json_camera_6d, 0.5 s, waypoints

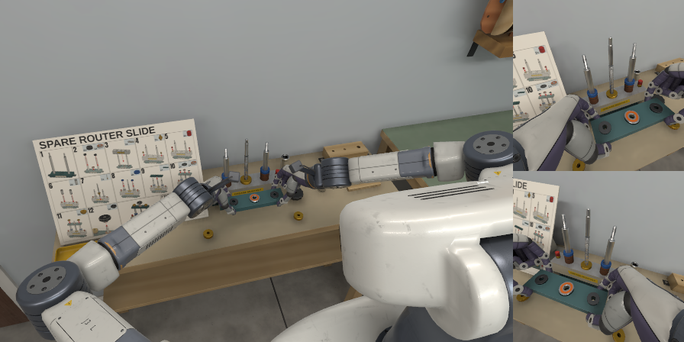R 59 69 1056, -49 71 51, -26 -68 69, 27, tips 15 18 124, 15 75 125, 6 45 63, -10 42 56, -22 42 51. L -74 90 1028, 43 56 71, 25 68 -69, 27, tips 15 -17 124, 15 -74 125, 7 -45 63, -10 -42 56, -22 -42 51. Base. Camera 890, 4 -72 -70
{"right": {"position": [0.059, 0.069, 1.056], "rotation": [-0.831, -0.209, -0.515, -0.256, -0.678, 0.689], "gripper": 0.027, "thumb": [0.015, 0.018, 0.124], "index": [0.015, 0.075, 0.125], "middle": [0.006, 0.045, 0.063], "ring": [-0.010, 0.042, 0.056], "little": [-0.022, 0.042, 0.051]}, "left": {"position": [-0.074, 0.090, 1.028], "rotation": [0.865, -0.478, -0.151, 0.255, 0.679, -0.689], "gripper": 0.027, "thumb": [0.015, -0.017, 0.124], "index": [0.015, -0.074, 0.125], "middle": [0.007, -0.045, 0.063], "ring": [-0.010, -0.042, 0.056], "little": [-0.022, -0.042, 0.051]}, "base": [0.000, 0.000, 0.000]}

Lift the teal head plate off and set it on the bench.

{"right": {"position": [0.058, 0.137, 1.114], "rotation": [-0.831, -0.209, -0.515, -0.255, -0.680, 0.688], "gripper": 0.012, "thumb": [0.016, 0.039, 0.119], "index": [0.017, 0.053, 0.120], "middle": [0.006, 0.044, 0.063], "ring": [-0.011, 0.042, 0.056], "little": [-0.021, 0.041, 0.051]}, "left": {"position": [-0.076, 0.157, 1.085], "rotation": [0.865, -0.479, -0.151, 0.256, 0.680, -0.687], "gripper": 0.012, "thumb": [0.017, -0.040, 0.119], "index": [0.018, -0.051, 0.119], "middle": [0.007, -0.044, 0.063], "ring": [-0.011, -0.042, 0.057], "little": [-0.022, -0.042, 0.050]}, "base": [0.000, 0.000, 0.000]}
